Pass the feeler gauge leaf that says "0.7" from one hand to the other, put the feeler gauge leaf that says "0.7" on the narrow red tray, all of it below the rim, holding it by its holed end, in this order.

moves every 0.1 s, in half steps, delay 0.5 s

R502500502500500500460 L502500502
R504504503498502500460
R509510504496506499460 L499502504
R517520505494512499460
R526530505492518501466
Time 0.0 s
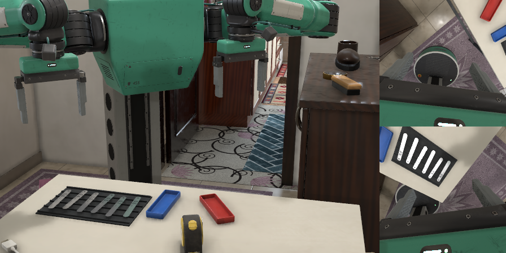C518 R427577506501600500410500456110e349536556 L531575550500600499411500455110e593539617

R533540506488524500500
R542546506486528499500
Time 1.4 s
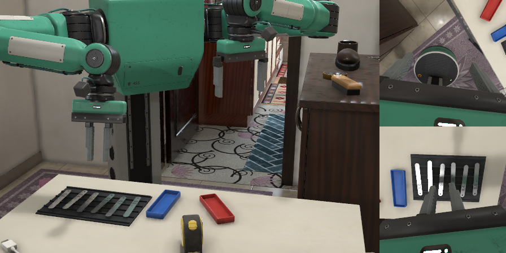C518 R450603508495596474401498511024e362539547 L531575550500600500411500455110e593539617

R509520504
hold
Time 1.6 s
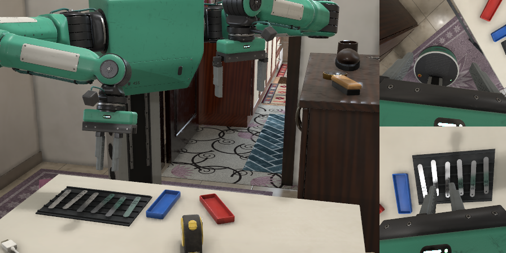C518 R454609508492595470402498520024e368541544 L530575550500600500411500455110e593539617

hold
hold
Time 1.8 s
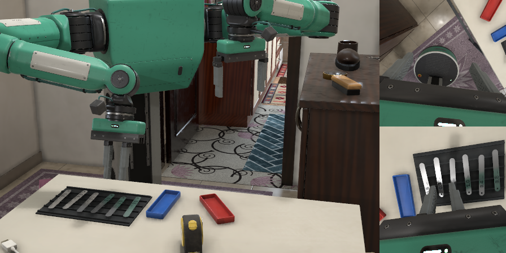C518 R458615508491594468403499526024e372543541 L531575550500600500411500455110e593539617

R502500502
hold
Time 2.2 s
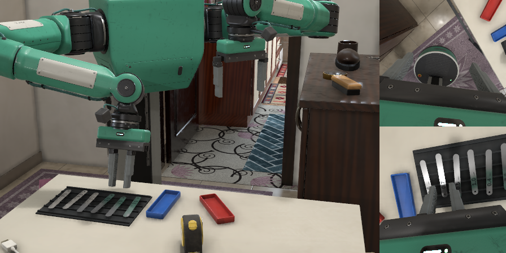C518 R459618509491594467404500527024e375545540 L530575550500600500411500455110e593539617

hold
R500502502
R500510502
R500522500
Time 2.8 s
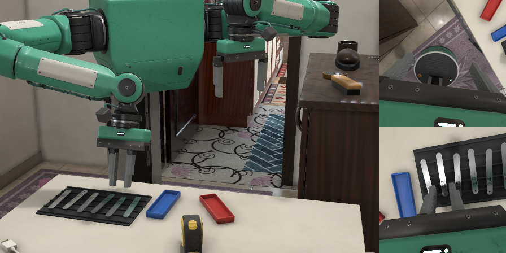C518 R460618509491594467404500527024e376545540 L531575550500600500411500455110e593539617

R500528502
R500520502
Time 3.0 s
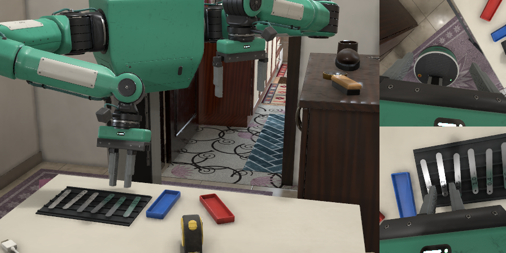C518 R460618509491594467404500527024e376545540 L531575550500600500411500455110e593539617

R500512502
R502508502
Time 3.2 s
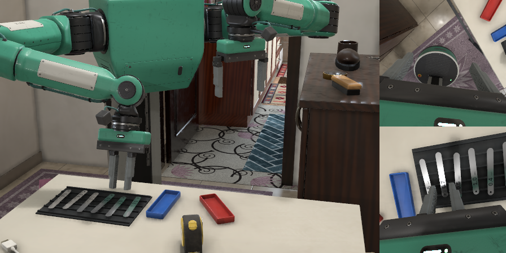C518 R459620509491594467404500527024e376546540 L530575550500600500411500455110e593539617

R502506502
hold
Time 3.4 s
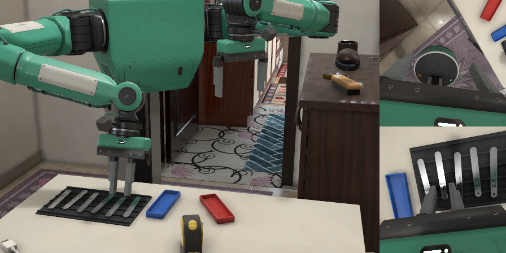C518 R459624509491594467404500527024e376548540 L531575550500600500411500455110e593539617

hold
hold
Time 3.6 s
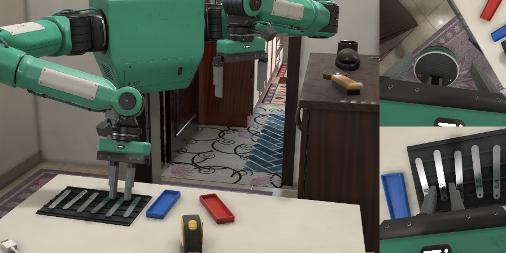C518 R459626509491594467404500527024e376549539 L530575550500600500411500455110e593539617

R500500502500502500485
hold
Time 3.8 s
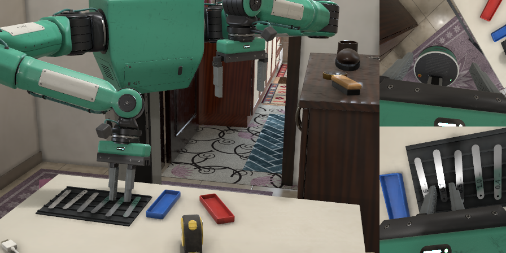C518 R459627509491594467404500527024e377549539 L530575550500600500411500455110e593539617

R502500502500500500500
hold
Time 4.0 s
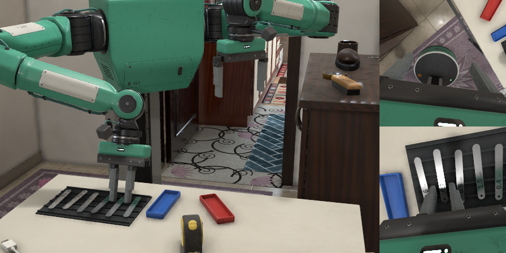C518 R459627509491594467404500527024e377549539 L530575550500600500411500455110e593539617

R502496502 L500502500500500502460
R502488502500500500496e500488500 L498504498500502502460
R506480501501498496500e496480501 L498508491497502506460
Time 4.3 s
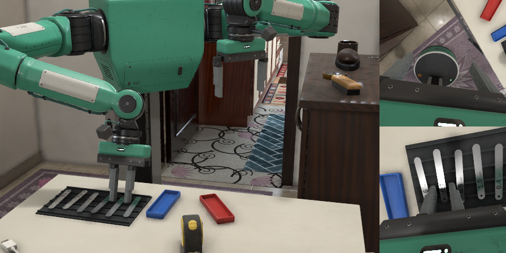C518 R459627509490594467404500527020e377549539 L530575550500600500411500455110e593539617

R514472503499496492500e493484503 L495510485497502508460
R528468503501494486500 L492512478496504511467
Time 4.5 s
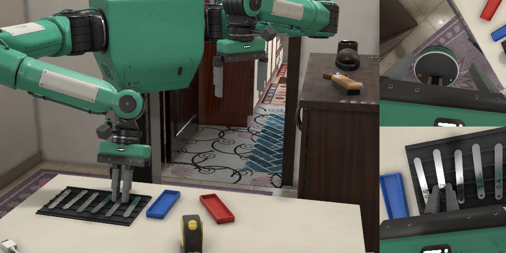C518 R459627509490594467404500527012e377549539 L531575550500600500411500455110e593539617

R542470504500492478500 L488518475496506513500
R554470504501488472500 L489516472495506515500
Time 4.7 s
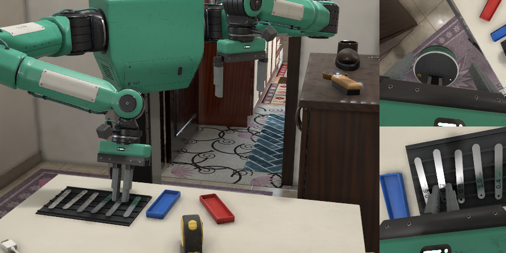C518 R459627509491594467404500527012e377549539 L530575550499600500411499455097e593539617

R562476505502486468500 L489518472495506515500
R568478506502484466500 L487518469495506515500
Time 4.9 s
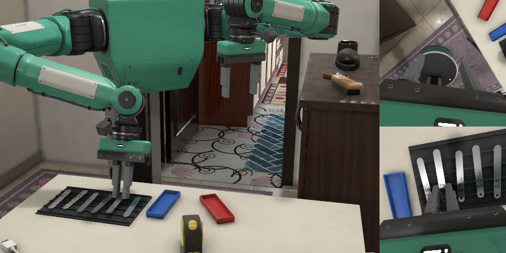C518 R460624508493594467403502526012e376548540 L530576548497600499410497456058e593540617

R568478506501484464500 L489520472495504515500
R568476504501486464500 L489516472493504515500
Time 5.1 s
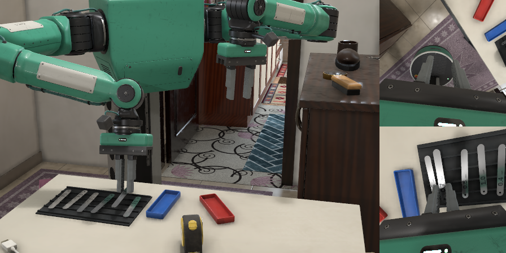C518 R464621509499595467403507524012e375547540 L529577546493600498410492457036e592542616

R568476506501486464500e500508500 L489516472493506515500
R568474506501484464500 L489516472495506515500
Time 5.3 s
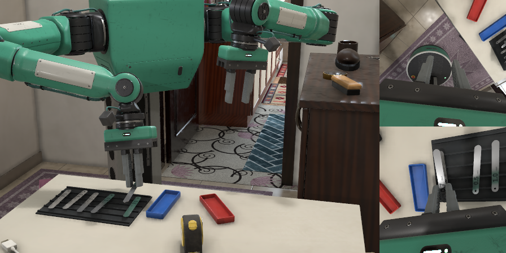C518 R470617509511594468403518519012e374547540 L528579542487599496410487460036e592544615

R568474508501484464500 L489518474495506515500
R568476508503484464500 L489516474495506515500
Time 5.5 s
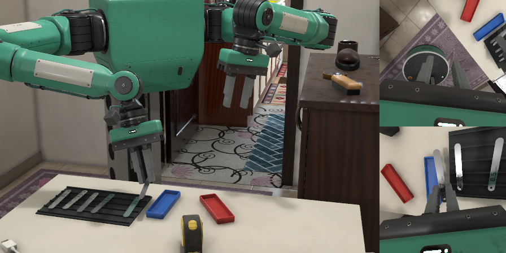C518 R477615509524592470406530514012e374548541 L526581539481598495410481462036e591547615

R566474506503484464500 L489516474495506515500
R566474508501484464500 L489516472495504515500
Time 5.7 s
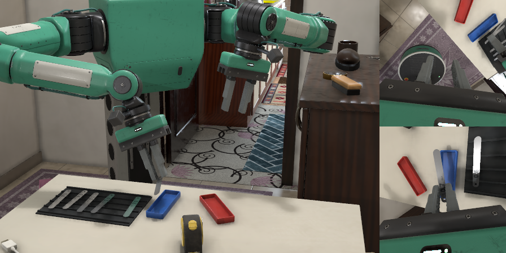C518 R484612509538588471410542509012e373550541 L525582536476597493410475464036e590549614

R566472508501486464500 L489516472495504515500
R561474509500486467500 L488514475493504515500
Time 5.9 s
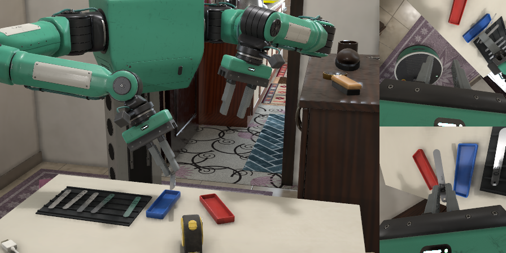C518 R491610510551582474416553504012e373551541 L524584532470595493411470466036e589552613

R554476506501488472500 L489512480494504513500
R541482508500490476500e517514495 L495510485496504509500
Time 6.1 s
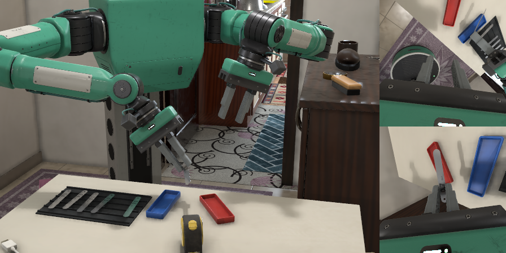C518 R498607510562575478423564500012e374553541 L522586529465593492412464469036e588554612

R528488505499494482500 L496508489499504506500
R515494505500496490500 L497504495499502504500
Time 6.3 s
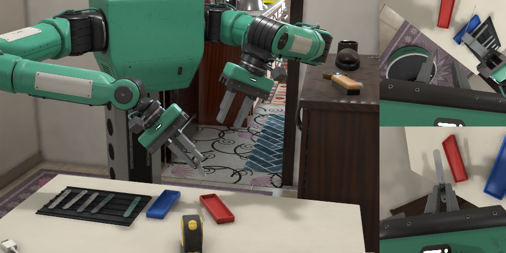C518 R505604511573566482432573496012e375556540 L521587526460591492414459471036e587557611

R508498503
hold
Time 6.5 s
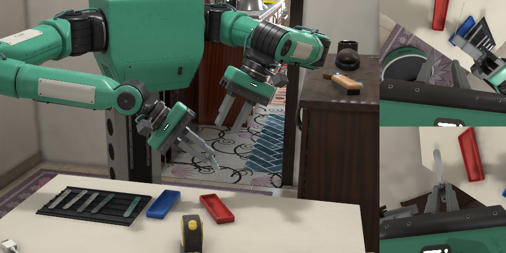C518 R511601511581558486441581493012e377558540 L520589523455589490415454473036e585560610

hold
hold
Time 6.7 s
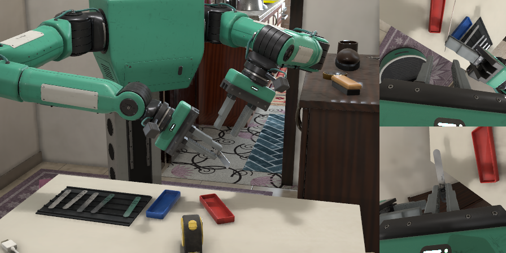C518 R515599511586551489448585491012e379560539 L519590521452587490417451475036e584561610

hold
hold
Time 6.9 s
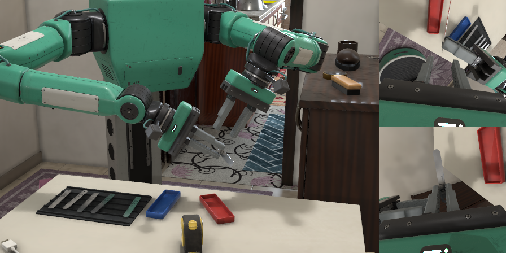C518 R517599511587548490451587491012e379561539 L519590520450586491417450476036e583562609

R501500506 L501500504
hold
R499500504 L501502504
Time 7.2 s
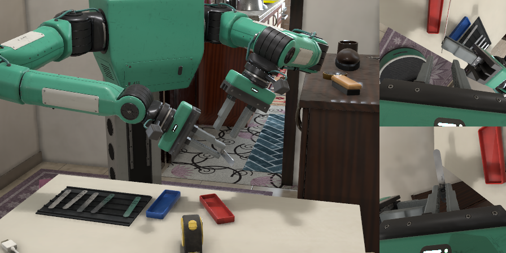C518 R517599511587548490451587491012e379561539 L519590520450586491417450476036e583562609

L501502504
hold
L499502504500500500474
L497508504
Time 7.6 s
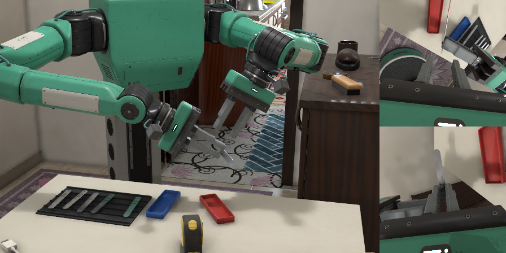C518 R517599512587548490451587491012e379561539 L519590521451586491417450476036e584562609

L493516503500498498500
L490524500
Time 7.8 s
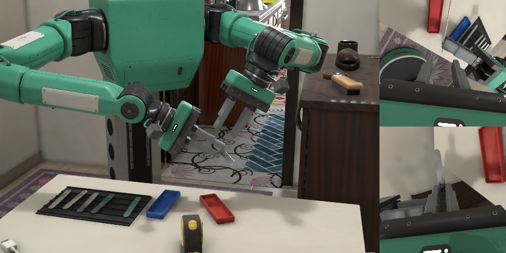C518 R517599512587548490451587491012e379561539 L519590521451586491417450476036e584562609

L486528499
L486526499
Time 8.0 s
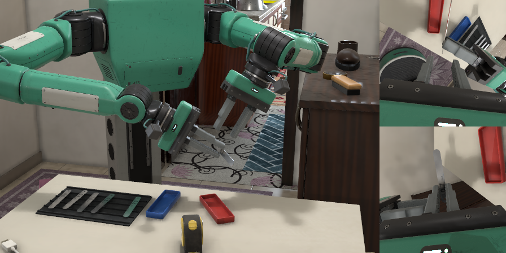C518 R516599512587548490451587491012e379561539 L519590521451586491417450476035e584562609

L490522498
L494516497
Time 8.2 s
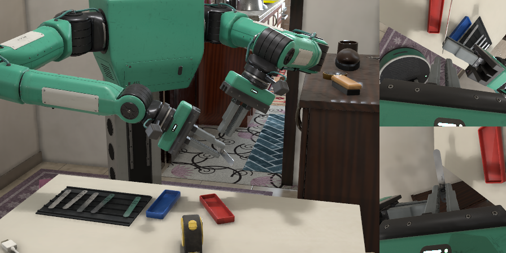C518 R516599512587548490451587491012e379561539 L519591521451587491417450475009e584562609

L498510498
L500504500
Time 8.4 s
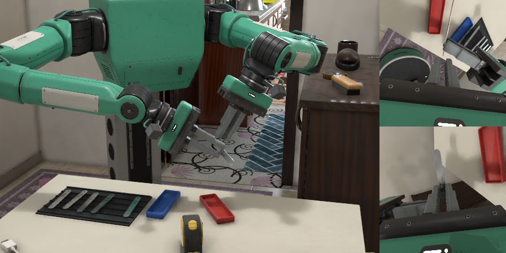C518 R516599512587548490451587491012e379561539 L517594521451587490417451475009e583563609

hold
hold
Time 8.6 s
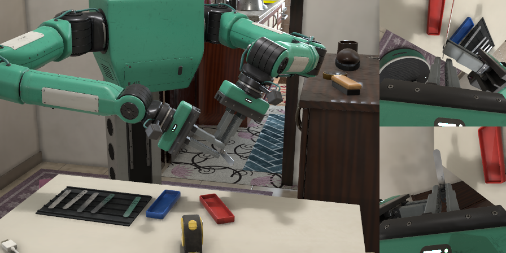C518 R516599512587548490451587491012e379561539 L516596520451587491417451475009e582565609

L499500504500500500490
hold
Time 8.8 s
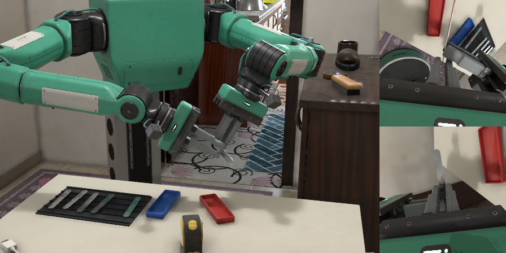C518 R516599512587548490451587491012e379561539 L515598519451587491417451475009e581565608

hold
hold
R502502502500500500516
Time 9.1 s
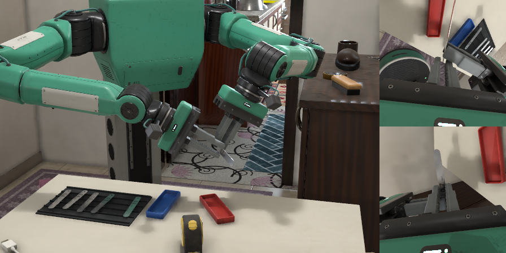C518 R516599512587548490451587491012e379561539 L515598519451587490417451475009e581566608

hold
hold
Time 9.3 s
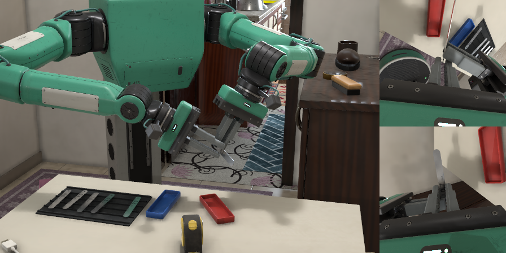C518 R516599512587548490451587491012e379561539 L515598519451587491417451475000e581566608

L502502502
R498498502500500500512
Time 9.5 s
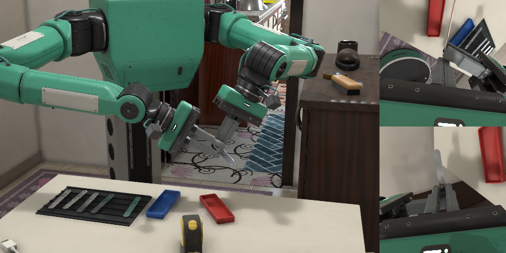C518 R516599512587548490451587491012e379561539 L515598519452587491417451474000e581566608

R492492497
R481484490 L502506498500500498500
